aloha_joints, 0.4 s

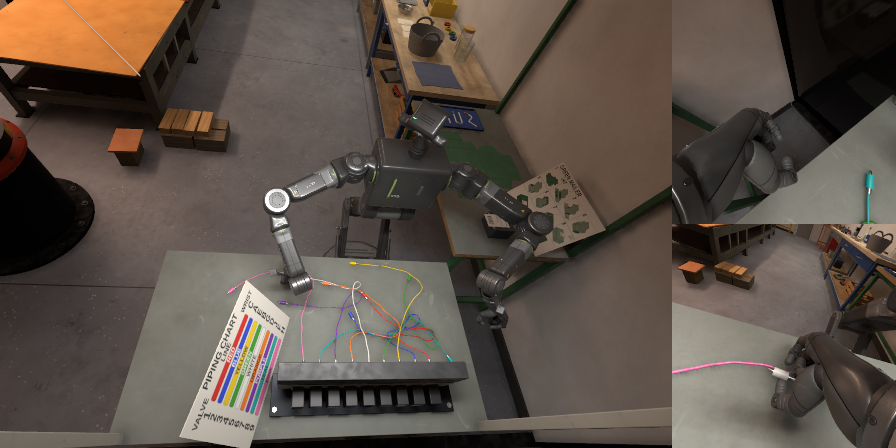R joints 75 64 -104 88 91 -104 -138, 302 -472 851, -6 -35 -93, -99 16 0, 14, tips 17 27 107, 17 68 108, 6 43 74, -10 40 66, -21 38 59. L joints 90 50 -100 100 52 -85 138, 545 305 964, 31 -20 -93, -25 -96 12, 14, tips 17 -27 106, 17 -68 108, 6 -44 74, -10 -41 66, -21 -39 60. Torso joints 338. Base. Camera 862 -453 2057, -56 14 -81, 3 99 15
[1.563, 0.875, -1.747, 1.746, 0.908, -1.488, 2.417, 0.15, 0.017, -0.027, 0.106, 0.017, -0.068, 0.108, 0.006, -0.044, 0.074, -0.010, -0.041, 0.066, -0.021, -0.039, 0.060, 1.315, 1.110, -1.808, 1.532, 1.585, -1.809, -2.406, 0.15, 0.017, 0.027, 0.107, 0.017, 0.068, 0.108, 0.006, 0.043, 0.074, -0.010, 0.040, 0.066, -0.021, 0.038, 0.059, 0.338, 0.000, 0.000, 0.000]

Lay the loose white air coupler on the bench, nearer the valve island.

[1.563, 0.874, -1.748, 1.746, 0.908, -1.488, 2.417, 0.15, 0.017, -0.026, 0.106, 0.017, -0.068, 0.108, 0.006, -0.044, 0.073, -0.010, -0.040, 0.065, -0.021, -0.039, 0.059, 1.302, 1.102, -1.809, 1.520, 1.579, -1.795, -2.410, 0.13, 0.017, 0.028, 0.107, 0.017, 0.066, 0.108, 0.006, 0.044, 0.074, -0.010, 0.040, 0.066, -0.021, 0.039, 0.059, 0.338, 0.000, 0.000, 0.000]
